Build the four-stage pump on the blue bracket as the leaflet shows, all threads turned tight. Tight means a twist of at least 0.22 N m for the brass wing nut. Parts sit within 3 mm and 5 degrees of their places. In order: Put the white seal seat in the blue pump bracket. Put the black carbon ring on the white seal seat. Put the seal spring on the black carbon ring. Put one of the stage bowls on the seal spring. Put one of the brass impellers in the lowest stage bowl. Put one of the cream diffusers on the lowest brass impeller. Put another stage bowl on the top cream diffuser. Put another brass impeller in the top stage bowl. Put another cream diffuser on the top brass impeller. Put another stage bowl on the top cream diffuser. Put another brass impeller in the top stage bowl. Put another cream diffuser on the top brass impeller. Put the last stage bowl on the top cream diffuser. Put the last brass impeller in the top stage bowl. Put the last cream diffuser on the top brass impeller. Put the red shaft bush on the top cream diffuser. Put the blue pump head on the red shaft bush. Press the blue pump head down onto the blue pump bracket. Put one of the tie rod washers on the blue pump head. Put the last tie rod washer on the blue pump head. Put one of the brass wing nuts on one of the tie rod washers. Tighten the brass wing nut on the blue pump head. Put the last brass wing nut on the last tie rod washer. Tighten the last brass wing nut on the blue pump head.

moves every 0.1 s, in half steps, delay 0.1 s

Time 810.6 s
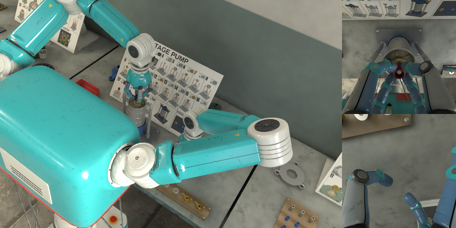C547 R546731419500600500497500600030t500478611i596500608m500521611r404500609e579637369 L498697458500600500598500520016t500514623i514500623m500485623r484500623e438629495

hold
hold
L498498499
Lm500507497r506500498
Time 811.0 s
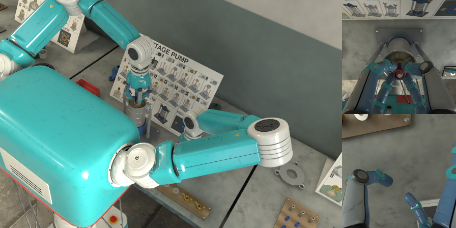C547 R546731419500600500497500600030t500478611i596500608m500521611r404500609e579637369 L498699458500600500598500520016t500514623i513500623m500485623r484500623e438629496

Lt500497499i495500498m500505498r505500498
Lt500499499i498500499m500502499r502500499
L499498497t500501500i501500500m500499500r499500500
Lt500502500i502500500m500498500r498500500
Lt500503500i503500500m500496500r497500500
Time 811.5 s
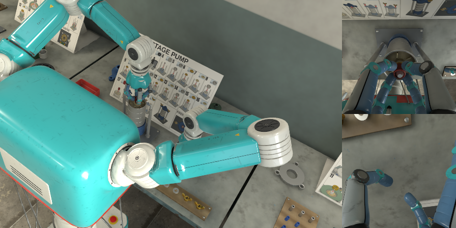C547 R546731419500600500497500600030t500478611i596500608m500521611r404500609e579637369 L498699458500600500598500520018t500515623i514500623m500484623r483500623e438629496

Lt500504500i504500500m500495500r496500500
Lt500505500i506500500m500495500
Lr497500500
Li504500500
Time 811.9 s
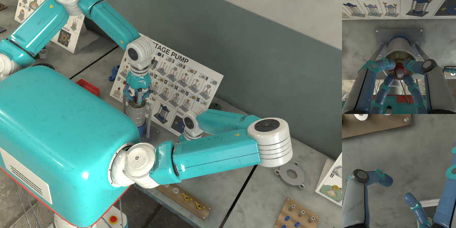C547 R546731419500600500497500600030t500478611i596500608m500521611r404500609e579637369 L498699458500600500598500520026t500520623i518500623m500480623r480500623e438629496

hold
hold
hold
L497470503500494500500t500509500i509500500m500491500r491500500e489480496
L491442512500486500500
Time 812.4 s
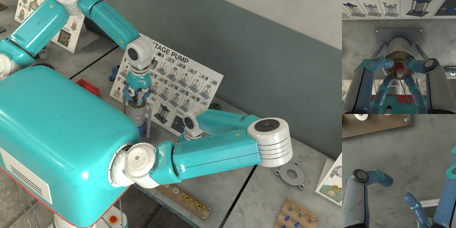C547 R546731419500600500497500600030t500478611i596500608m500521611r404500609e579637369 L498697458500600500598500521034t500524623i523500623m500477623r477500623e438628495

L477442534500476500500
L463462555500466500500
L456480569500462500500
L452492572500462500500
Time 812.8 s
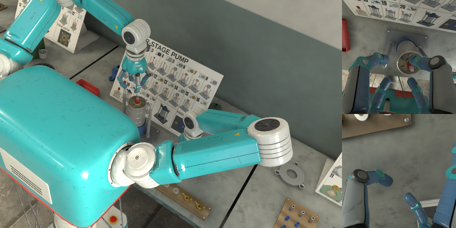C547 R546731419500600500497500600030t500478611i596500608m500521611r404500609e579636369 L492689467501600500592499539048t500531623i530500623m500470623r469500623e430624498

L452502572500464500500
L456510573500464500500
L458518574500462500500
L460524573502462501500
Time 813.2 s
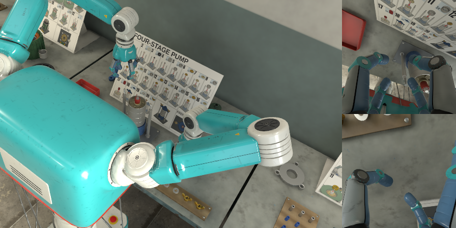C547 R546731419500600500497500600030t500478611i596500608m500521611r404500609e579636369 L482690483501600500578499563048t500531623i531500623m500469623r469500623e416624505

L460524573502462501500
L460526573499462502500e454510515
L460526573500464500500
L461524571500464500500
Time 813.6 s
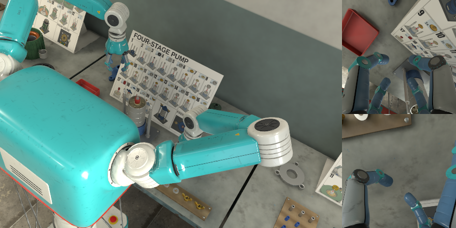C547 R546731419500600500497500600030t500478611i596500608m500521611r404500609e579637369 L473697501500600500554500584048t500531623i531500623m500469623r469500623e403627510

L461524571500462500500
L460526573500462500500
L462524574502462501500
R499498497 L465526572502462501500
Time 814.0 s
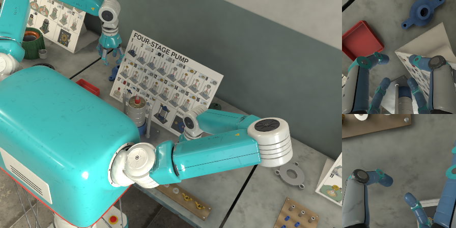C547 R546731419500600500497500600030t500478611i596500608m500521611r404500609e579637369 L466702514500600500532500595048t500531623i531500623m500469623r469500623e396630512

L476532572500462500500
L492540569500464500500
L514546561500464500500
L534550553500462500500
